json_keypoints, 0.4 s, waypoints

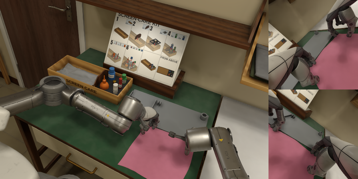R 558 -493 23, 3 0 -100, 99 -12 3, 40, tips 14 22 134, 26 78 135, 7 79 135, -11 44 71. L 573 -301 22, 4 -1 -100, -91 41 -4, 39, tips 14 -23 134, 25 -79 135, 7 -79 135, -11 -43 72. Base. Camera -63 -428 800, 72 24 -65, 39 -92 9
{"right": {"points": [553.7, -493.8, 142.7, 528.2, -489.9, 21.8, 587.6, -497.1, 23.8], "thumb": [14.0, 22.3, 133.7], "index": [25.5, 78.1, 135.2], "middle": [6.9, 78.9, 134.8], "ring": [-10.9, 43.5, 71.2]}, "left": {"points": [568.1, -299.4, 142.3, 545.6, -288.4, 21.3, 599.7, -312.7, 23.5], "thumb": [14.1, -23.2, 134.3], "index": [25.4, -78.6, 135.4], "middle": [6.9, -78.9, 135.1], "ring": [-10.9, -43.4, 71.8]}, "base": [0.0, 0.0, 0.000]}

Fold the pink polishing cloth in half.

{"right": {"points": [553.0, -493.4, 132.7, 527.4, -489.1, 11.7, 586.6, -496.9, 13.7], "thumb": [13.9, 22.3, 133.7], "index": [25.6, 78.8, 135.3], "middle": [6.9, 78.9, 134.7], "ring": [-10.9, 43.5, 71.3]}, "left": {"points": [567.9, -299.1, 133.4, 545.4, -288.2, 12.4, 599.5, -312.5, 14.7], "thumb": [13.9, -23.2, 134.3], "index": [25.4, -79.0, 135.5], "middle": [6.9, -78.8, 135.2], "ring": [-11.6, -43.3, 71.4]}, "base": [0.1, 0.0, 0.000]}
